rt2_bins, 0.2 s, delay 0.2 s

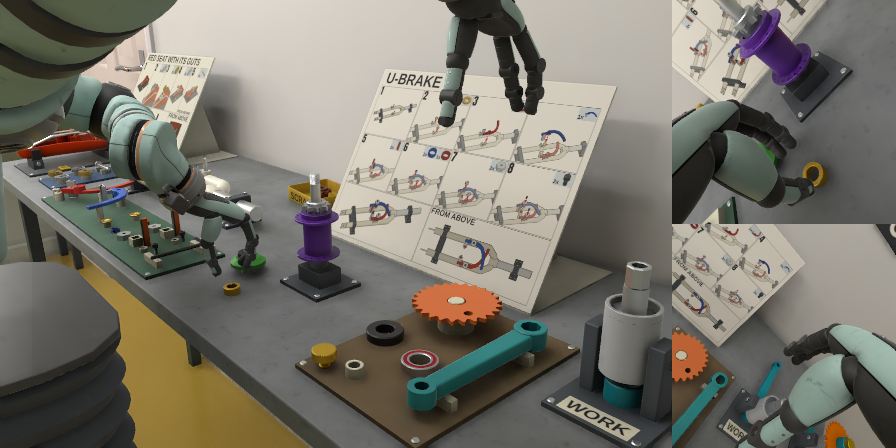R 451 -350 1112, 0 0 -100, 100 0 0, 81, tips 13 -10 103, 18 89 104, 3 90 105. L 379 35 865, 0 0 -100, -100 -3 0, 31, tips 13 -18 105, 20 -61 105, 5 -62 105. Base. Camera 8 -720 1203, 56 76 -33, 80 -60 -4

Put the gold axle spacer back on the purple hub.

0 128 128 128 128 128 128 0 128 128 128 128 128 128 128 128 128 128 128 128 128 128 128 158 128 128 128 128 128 128 128 128 128 128 128 128
